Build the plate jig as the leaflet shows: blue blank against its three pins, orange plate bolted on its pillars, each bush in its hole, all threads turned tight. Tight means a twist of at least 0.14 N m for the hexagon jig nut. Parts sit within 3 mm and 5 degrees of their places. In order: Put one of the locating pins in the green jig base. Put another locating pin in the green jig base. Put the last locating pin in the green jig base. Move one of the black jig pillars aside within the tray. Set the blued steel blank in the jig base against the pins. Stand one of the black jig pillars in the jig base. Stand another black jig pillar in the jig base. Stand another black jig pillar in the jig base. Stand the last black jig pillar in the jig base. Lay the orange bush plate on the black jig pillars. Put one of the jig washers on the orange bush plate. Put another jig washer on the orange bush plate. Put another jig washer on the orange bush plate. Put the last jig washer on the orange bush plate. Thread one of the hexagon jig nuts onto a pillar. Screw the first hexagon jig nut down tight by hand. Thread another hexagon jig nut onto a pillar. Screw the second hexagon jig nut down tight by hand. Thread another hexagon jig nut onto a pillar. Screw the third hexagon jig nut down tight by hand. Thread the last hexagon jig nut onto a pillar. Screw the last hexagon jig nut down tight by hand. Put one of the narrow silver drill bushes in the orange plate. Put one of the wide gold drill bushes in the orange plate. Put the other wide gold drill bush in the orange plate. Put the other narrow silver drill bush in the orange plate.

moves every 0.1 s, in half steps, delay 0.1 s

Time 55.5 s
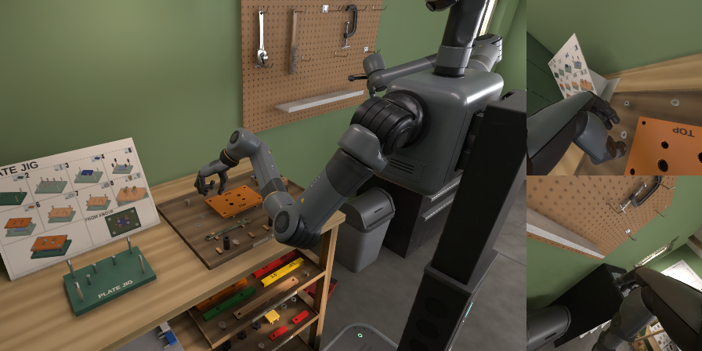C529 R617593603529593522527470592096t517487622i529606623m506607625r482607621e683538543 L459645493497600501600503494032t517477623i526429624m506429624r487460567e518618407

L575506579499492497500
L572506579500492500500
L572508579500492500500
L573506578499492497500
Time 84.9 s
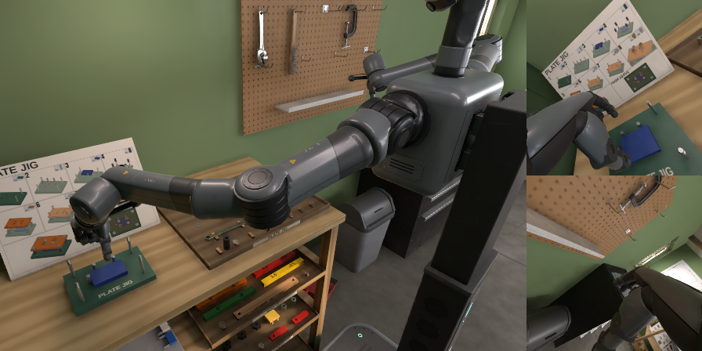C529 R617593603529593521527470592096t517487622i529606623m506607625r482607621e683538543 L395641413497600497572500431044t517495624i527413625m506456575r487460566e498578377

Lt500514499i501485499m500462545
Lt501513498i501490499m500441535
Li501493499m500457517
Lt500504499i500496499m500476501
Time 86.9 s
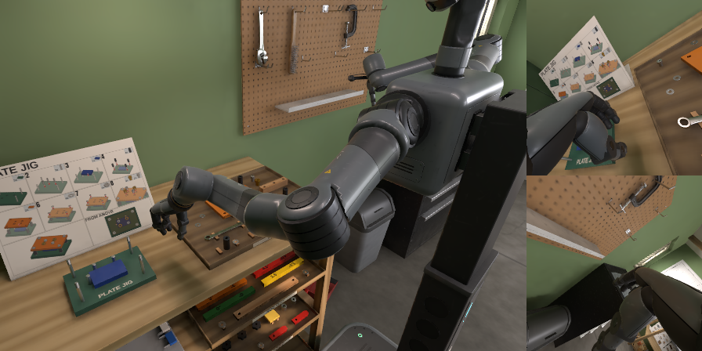C529 R617593603529593521527470592096t517487622i529606623m506607625r482607621e683538543 L440644433498600498585500447034t517479624i526428625m506428625r487460566e518575354

L595508542501482498500i500501500r500500501
L589512540501482498500
L576514534501482498500
L560518526501484498500
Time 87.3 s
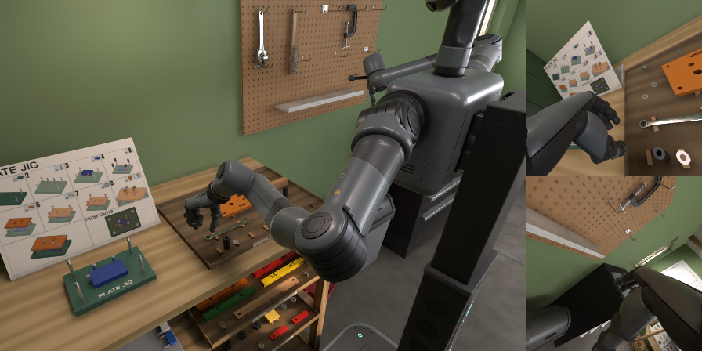C529 R617593603529593521527470592096t517487622i529606623m506607625r482607621e683538543 L460645442499600499591501460031t517477624i526429625m506430624r487460567e525584353

L546522521501484498500
L530524513501482498500
L514526504501482498500e504524512
L503522502501488498500
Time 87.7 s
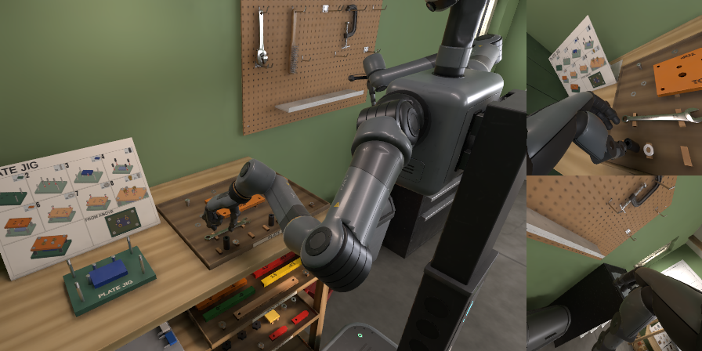C529 R617593603529593521527470592096t517487622i529606623m506607625r482607621e683538543 L470649447499600499596500472032t517477624i526429625m506429624r487460567e528593355

L500516500
L500510500
L500506500500500500500
hold
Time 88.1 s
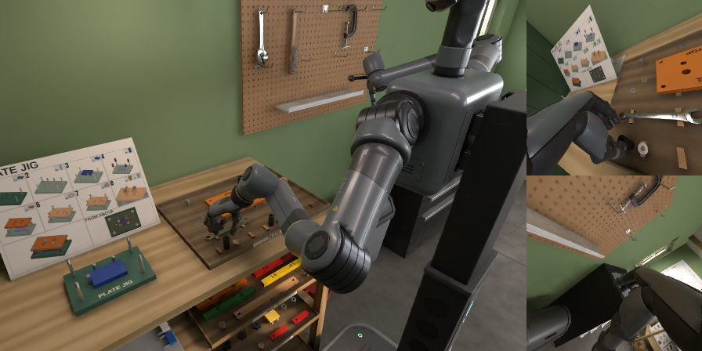C529 R617593603529593521527470592096t517487622i529606623m506607625r482607621e683538543 L471653447500600500597500477032t517477624i526429625m506429624r487460567e528595357

hold
hold
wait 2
L505510496
L509518494
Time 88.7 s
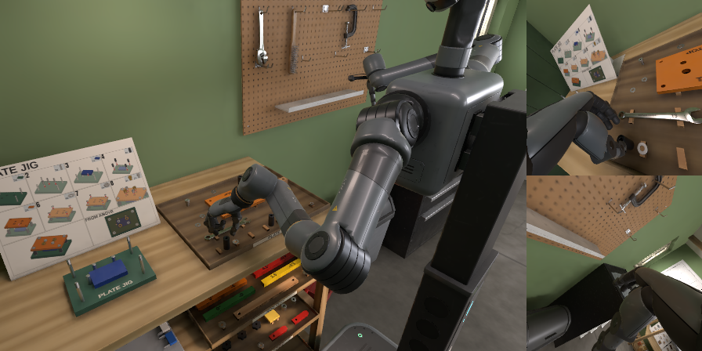C529 R617593603529593521527470592096t517487622i529606623m506607625r482607621e683538543 L471653447500600500597500477032t517477624i526429625m506429624r487460567e528595357

L506524494
L503524499
L500520500
L500514500501500498500
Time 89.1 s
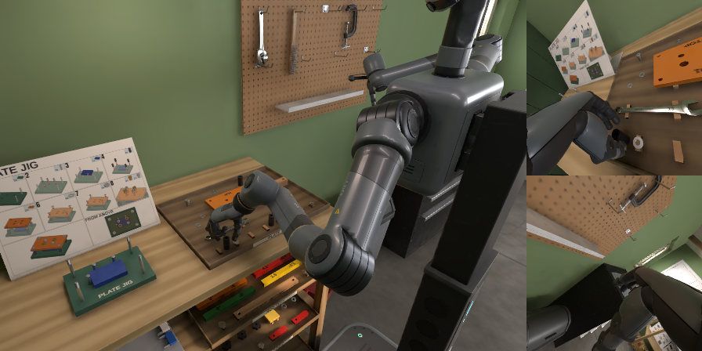C529 R617593603529593521527470592096t517487622i529606623m506607625r482607621e683538543 L472658446500600500597500477032t517477624i526429625m506429624r487460567e530596357

L500506500
hold
hold
L500500500t500495500i499506500m500505500
hold
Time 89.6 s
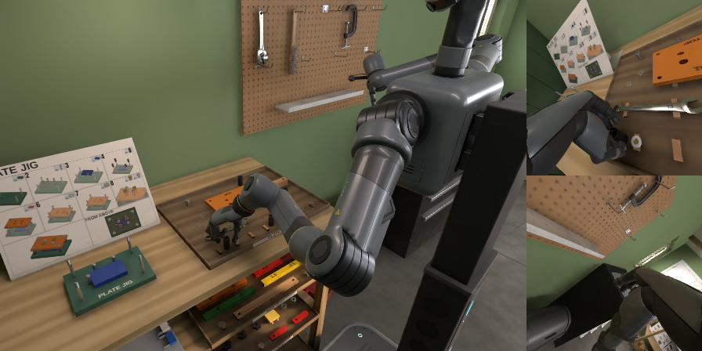C529 R617593603529593521527470592096t517487622i529606623m506607625r482607621e683538543 L472659446501600500597499477031t517477624i526430625m506430624r487460567e530597357

Lt500495500i499506500m500505500
Lt500496500i499506500m500505500
Lt500496500i499506500m500505500
Lt500496500i499507500m500505500
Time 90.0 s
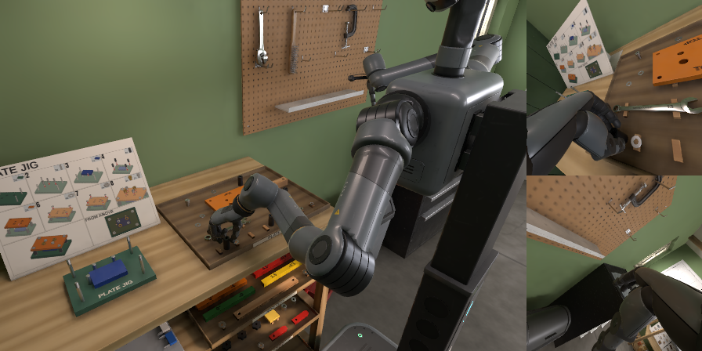C529 R617593603529593521527470592096t517487622i529606623m506607625r482607621e683538543 L472659446501600500597499477017t517471624i525438625m506437625r487460567e530597357

Lt500498500i499507500m500505500
Lt500497499i500503499m500501499
Lt501491498i500504498m500502499r500500498
Lt501486496i500505497m500504498r500500497
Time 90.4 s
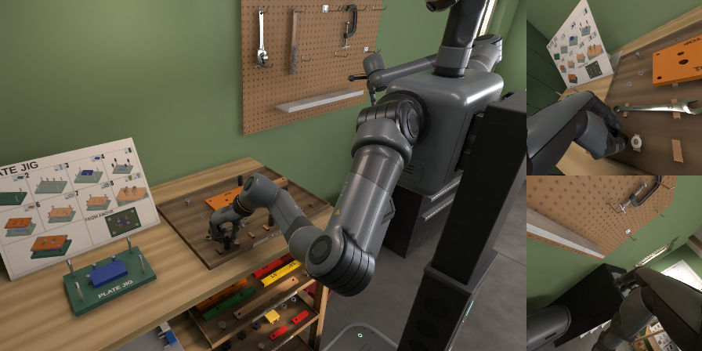C529 R617593603529593521527470592096t517487622i529606623m506607625r482607621e683538543 L472659446501600500597499477014t517471624i524442625m506440625r487460567e530597357

Lt501486496i499506498m500505498r500500497
Lt501486496i499508497m500507497r500500497
Lr500500497
Lr500500497
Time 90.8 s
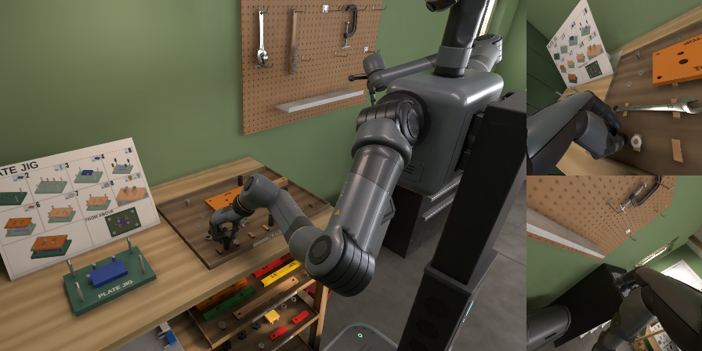C529 R617593603529593521527470592096t517487622i529606623m506607625r482607621e683538543 L472659446501600500597499477011t517468623i525442625m506440625r487460563e530597357

Lr500500497
L500492500
L500482500r500499497
L500466500
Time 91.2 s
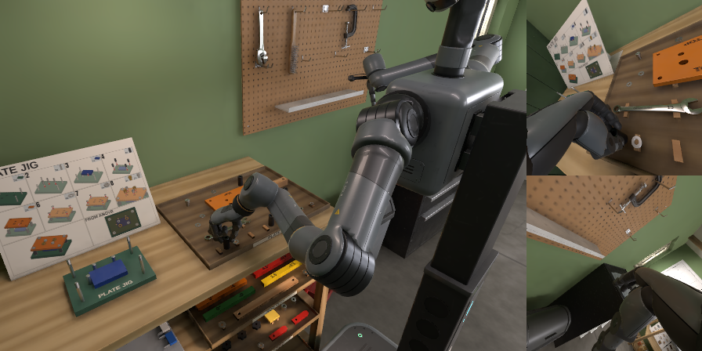C529 R617593603529593521527470592096t517487622i529606623m506607625r482607621e683538543 L472658446501600500597499477011t517468623i524442625m506440624r487460559e530597357

L500452500e489478491
L493438496t502486496r500499499
L482432488
L461436476500498500500
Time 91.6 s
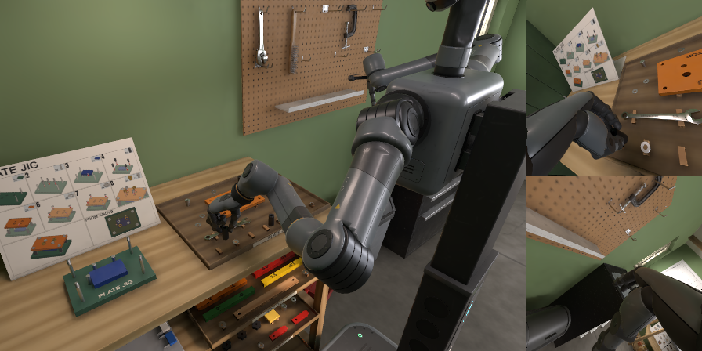C529 R617593603529593521527470592096t517487622i529606623m506607625r482607621e683538543 L471648446501600500597499477011t517468623i524442625m506440624r487458557e529593355

L438448463500496500500
L420464454499492502500e487474494
L413480449499490502500e485478497
L412488448499492502500
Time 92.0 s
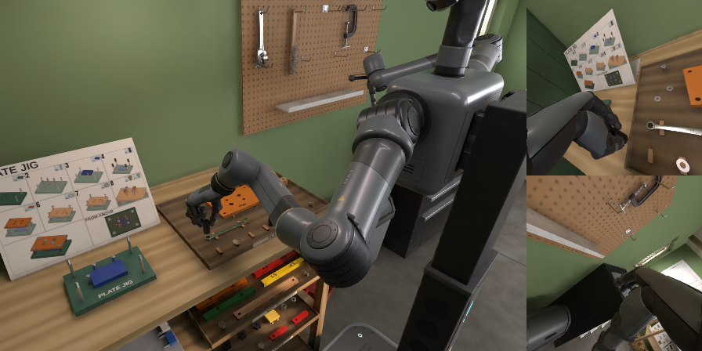C529 R617592603529593521527470592096t517487622i529606623m506607625r482607621e683538543 L457638437500600500598500481011t517468623i524442625m506440624r487458557e526587353

L410490447499492502500
L412492448500490500500
L413492449502490501500e476490511
L417492452501490503500e476488511
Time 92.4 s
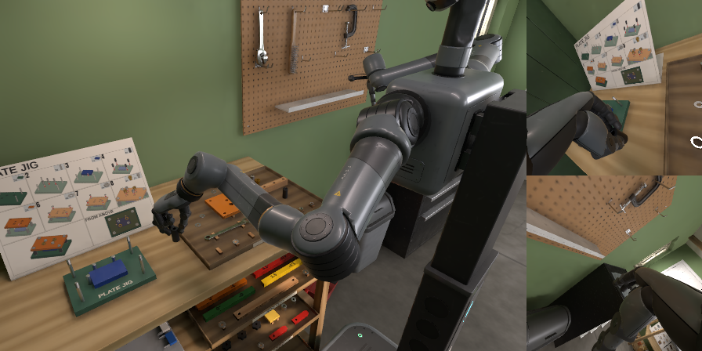C529 R617593603529593521527470592096t517487622i529606623m506607625r482607621e683538543 L438637426501600500599499488011t517468623i524442625m506440624r487458557e523585354

L428494457499492502500
L441496466499492502500
L454500472499490502500
L464502478499492502500
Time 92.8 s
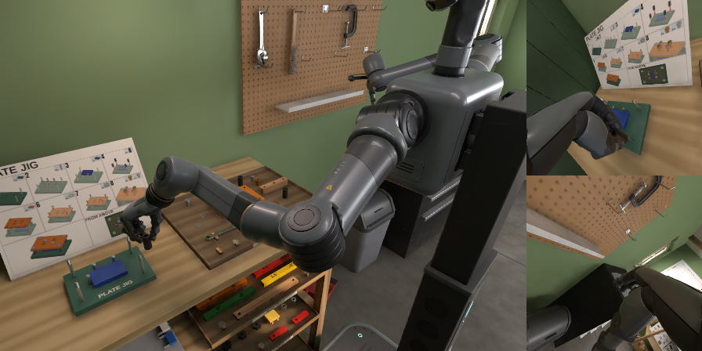C529 R617592603529593522527470592096t517487622i529606623m506607625r482607621e683538543 L423636418500600500600500494011t517468623i524442625m506440624r487458557e518583357

L472502484
L483504489
L492508494
L498508499
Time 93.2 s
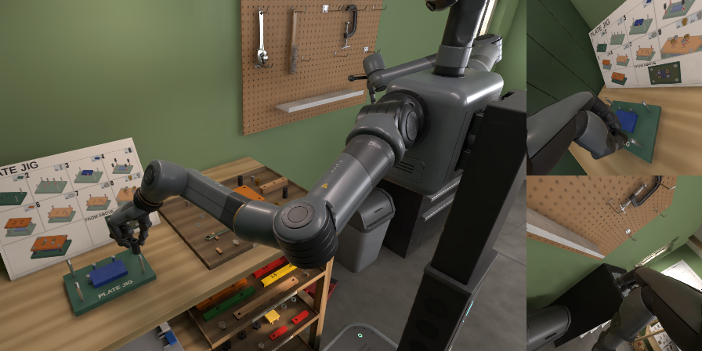C529 R617593603529593521527470592096t517487622i529606623m506607625r482607621e683538543 L417637415500600500600500497011t517468623i524442625m506440624r487458557e515583359

L500506500
hold
hold
hold
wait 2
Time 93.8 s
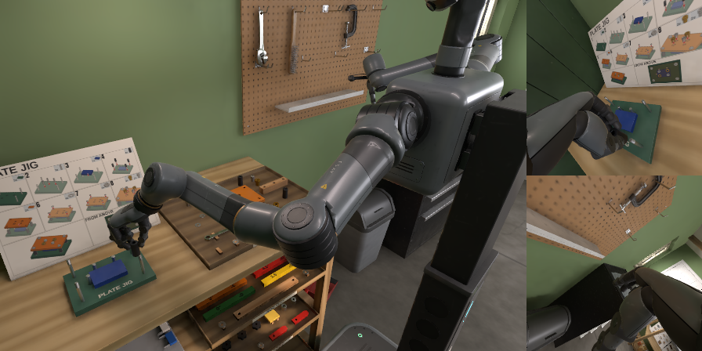C529 R617593603529593521527470592096t517487622i529606623m506607625r482607621e683538543 L417638415499600499600501497011t517468623i524442625m506440624r487458557e515584359

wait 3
L502500501
L502502504
L504506505
L503506507
L503506507499500502500
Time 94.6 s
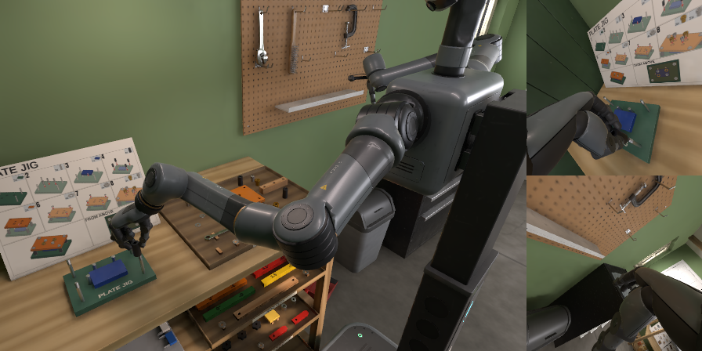C529 R617593603529593521527470592096t517487622i529606623m506607625r482607621e683538543 L418639415500600499600500497011t517468623i524442625m506440624r487458557e515584360

L503506507
L504504505
L501502503
L500502500
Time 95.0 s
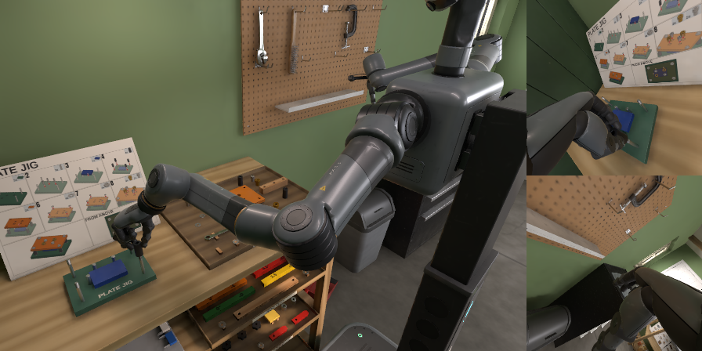C529 R617593603529593521527470592096t517487622i529606623m506607625r482607621e683538543 L418640417499600499600501497011t517468623i524442625m506440624r487458557e515585360

L500506500
L500508500
L500508500
L502506501
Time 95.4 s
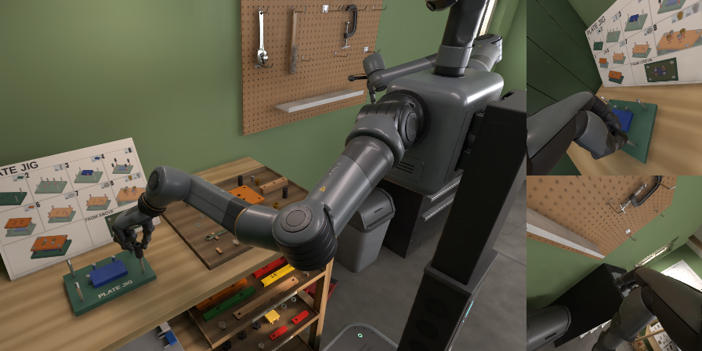C529 R617593603529593521527470592096t517487622i529606623m506607625r482607621e683538543 L418641417499600499600501497011t517468623i524442625m506440624r487458557e515586361

L502504501
hold
hold
hold
L500512500498500499500
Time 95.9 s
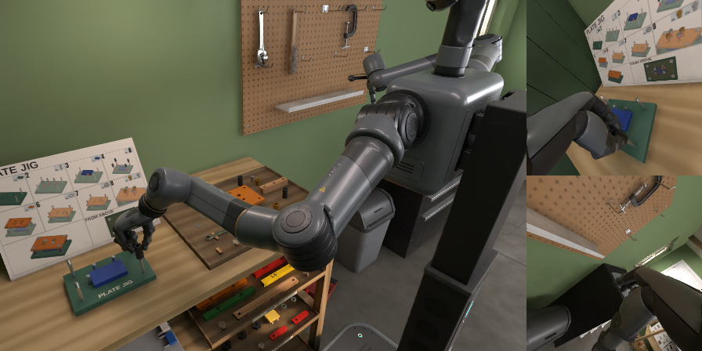C529 R617593603529593521527470592096t517487622i529606623m506607625r482607621e683538543 L418642417499600499600501497011t517468623i524442625m506440624r487458557e515586361

L500526500
L498536499
L498542499
L500540500
